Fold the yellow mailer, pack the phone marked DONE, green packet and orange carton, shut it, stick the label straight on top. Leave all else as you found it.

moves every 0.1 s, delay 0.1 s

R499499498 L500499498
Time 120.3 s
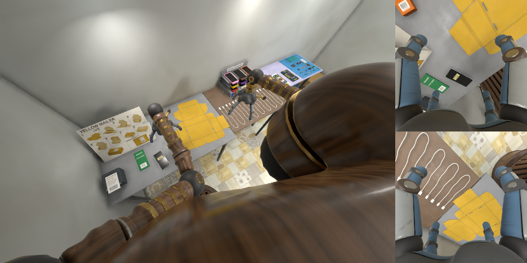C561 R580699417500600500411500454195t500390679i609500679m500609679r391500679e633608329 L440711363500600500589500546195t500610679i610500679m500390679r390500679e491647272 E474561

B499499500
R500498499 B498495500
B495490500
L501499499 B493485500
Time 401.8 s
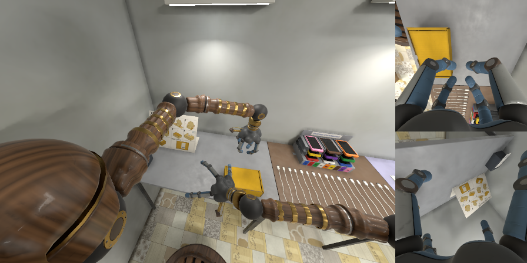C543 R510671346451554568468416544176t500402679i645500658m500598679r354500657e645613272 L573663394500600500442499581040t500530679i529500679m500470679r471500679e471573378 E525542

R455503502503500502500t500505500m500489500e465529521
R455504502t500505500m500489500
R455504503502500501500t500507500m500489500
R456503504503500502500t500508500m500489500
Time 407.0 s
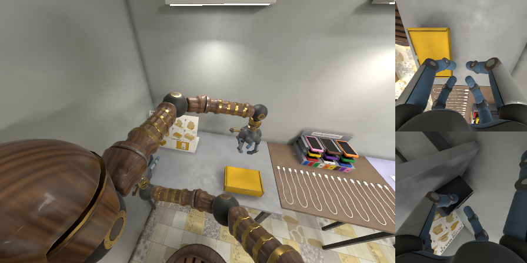C543 R393698381445535576479406528026t500477679i646500657m500523679r354500657e525640297 L573663394500600500442500581040t500530679i529500679m500470679r471500679e473573378 E525542

Rt500505500m500495500
Rt500505500m500494500
Rt500505500m500495500
Rt500505500m500494500
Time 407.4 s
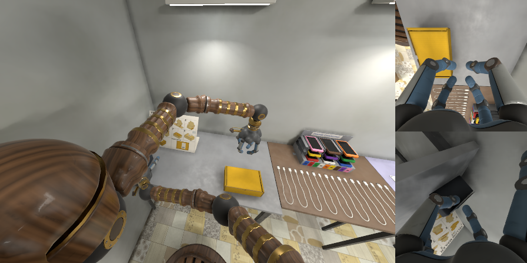C543 R393698381445535576479406528015t500483679i646500657m500517679r354500657e525640297 L573663394500600500442500581040t500530679i529500679m500470679r471500679e473573378 E525542

Rt500505500m500494500
Rt500505500m500494500
Rt500505500m500494500
Rt500501499m500497498
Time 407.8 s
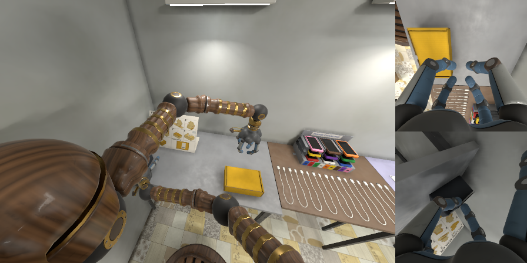C543 R393698381445535576479406528002t500489679i646500657m500511680r354500657e525640297 L573663394500600500442500581040t500530679i529500679m500470679r471500679e473573378 E525542

Rt500503497i498500502m500493495r502500502
R501499499t500506495i494500505m500489492r505500504
Rt500508496i492500506m500488493r508500506
Ri492500506r508500506
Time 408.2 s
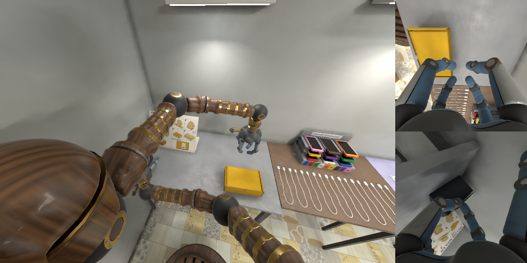C543 R393698382445535576479406528000t500491678i644500659m500509679r356500659e525640297 L573663394500600500442500581040t500530679i529500679m500470679r471500679e473573378 E525542

Rt500506497i492500506r508500506
R501497498i492500505r508500505
R501492498i492500505r508500505e502496505
R501487499i492500505m500488493r508500505e504495507
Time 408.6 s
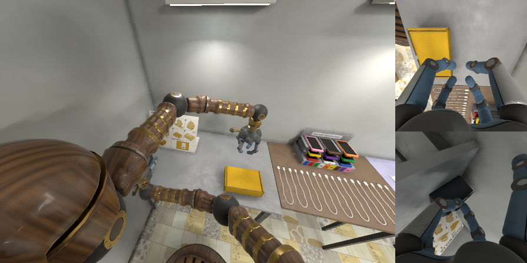C543 R393698381445535576479406528000t500492678i634500666m500509679r366500666e526640297 L573663394500600500442500581040t500530679i529500679m500470679r471500679e473573377 E525542

R501484499i493500504r506500504e505495506
R501481500i493500504r506500504e505494506
R501479502i493500504r506500504e504493508
R502478503r506500504e505492509
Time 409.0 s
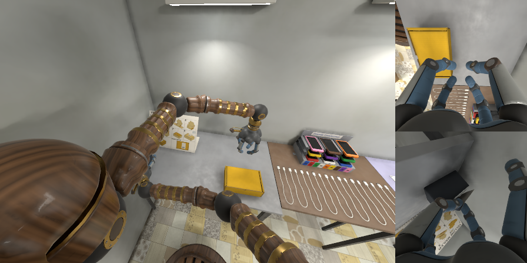C543 R393692382445535576479406528000t500493678i625500671m500508678r374500671e528638300 L573663394500600500442500581040t500530679i529500679m500470679r471500679e473573377 E525542

R501477504i495500503r507500504e505491509
R501475506i495500503r507500504e504490509
R502474507i495500503e505489510
R503473508501500501500e505488511
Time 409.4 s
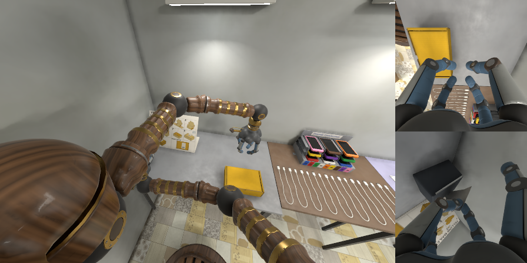C543 R393682384445535576479406528000t500493678i619500675m500508678r381500676e530634304 L573663394500600500442500581040t500530679i529500679m500470679r471500679e472573377 E525542

R503473509
R503473509
R503473510
R502479506
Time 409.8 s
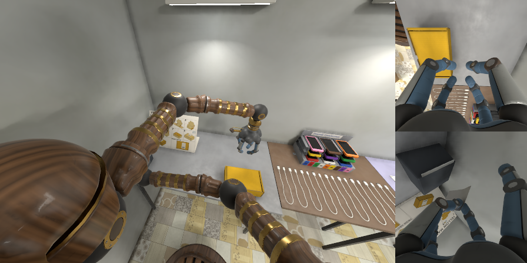C543 R394670389445534576480406527000t500493678i616500677m500508678r384500677e533629308 L573663394500600500442500581040t500530679i529500679m500470679r471500679e472573377 E525542

R501489502
hold
hold
hold
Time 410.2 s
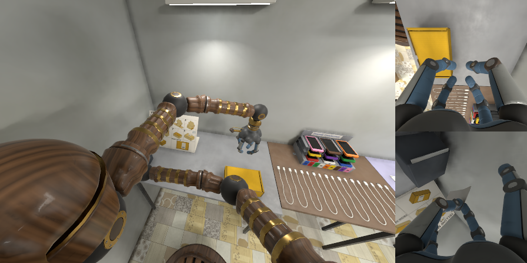C543 R395665391445534576480406528000t500493678i616500677m500508678r384500677e533627310 L573663394500600500442500581040t500530679i529500679m500470679r471500679e472573377 E525542

hold
R523500493m499490495e524504503
R545500488499499500500t500505497m499491495e549510503
R554499488t500504497m499492495e557513499
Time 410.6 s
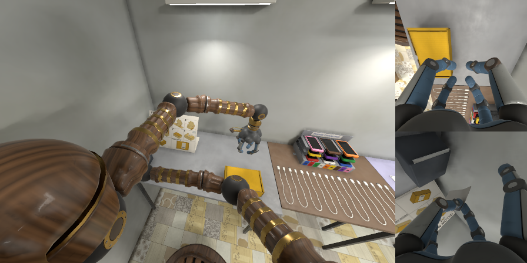C543 R399665390445534576480406527000t500493678i616500677m500508678r384500677e538628310 L574663394500600500442500581040t500530679i529500679m500470679r471500679e473573377 E525542

R553500488t500504498m499493496e555513495
R552501487500499500500e554511492
R551500487t500504498i501500499r499500499e554509490
R551501487499499500500i502500499r498500499e553507488
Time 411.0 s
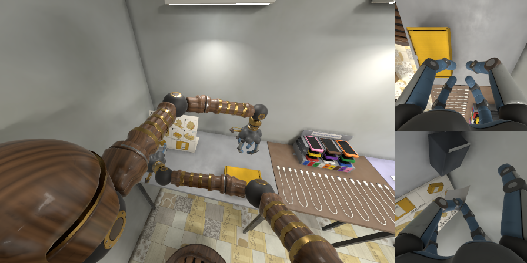C543 R421666385443535575480406528000t500492678i616500677m500508678r384500677e562634309 L573663394500600500442500581040t500530679i529500679m500470679r471500679e472573377 E525542

R552501488e553505486
R553500488499499500500i503500499m500494497r497500499e552502484
R553500487e552499482
R552500488500499500500i502500499r498500499e551497481
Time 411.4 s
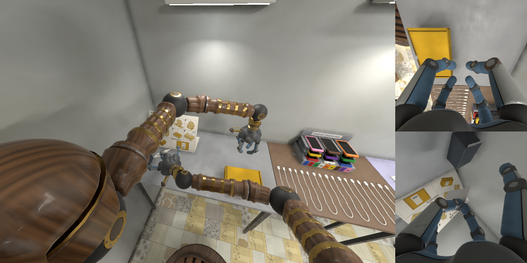C543 R444666380442536574479407529000t500492678i618500676m500508679r382500676e586636302 L573663394500600500442500581040t500530679i529500679m500470679r471500679e472573378 E525542

R552501488e550494480
R552501488499499500500r499500499
R552500487
R553500487499499500500e548487474
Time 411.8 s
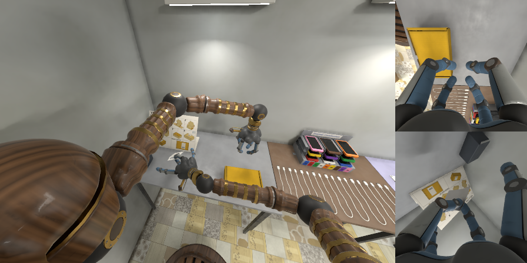C543 R467667375441536573479407529000t500492678i620500675m500508679r380500675e607635293 L573663394500600500442500581040t500530679i529500679m500470679r471500679e471573378 E525542

R553500488499499500500e547482475
R552501488499499500500e545481473
R552501487e543480470
R552501487499499500500e541479468
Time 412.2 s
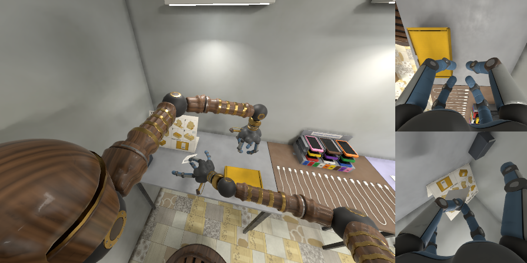C543 R490667370440536572479407530000t500492678i620500675m500508679r380500675e627629281 L573663394500600500442500581040t500530679i529500679m500470679r471500679e471573378 E525542

R552501488e538477468
R552501488499499500500e536476467
R552501488499498500500
R552501488
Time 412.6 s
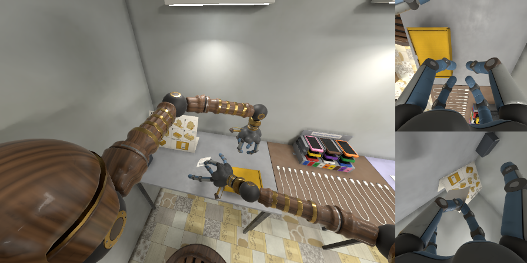C543 R513668365439537571479407530000t500492678i620500675m500508679r380500675e644620266 L573663394500600500442500581040t500530679i529500679m500470679r471500679e471573378 E525542

R552500488
R551501488500499499500
R551501488499498500500
R551501488
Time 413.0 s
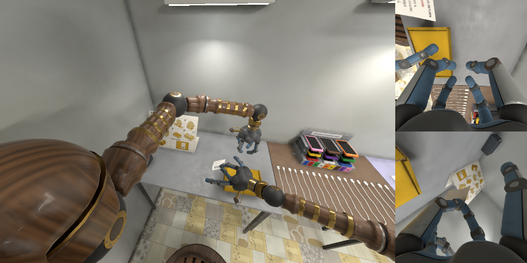C543 R536668360438537569478407530000t500492678i620500675m500508679r380500675e656610249 L573663394500600500442500581040t500530679i529500679m500470679r471500679e471573378 E525542

R551500489
R550500488500499500500
R550501488499499500500
R549502490499499500500
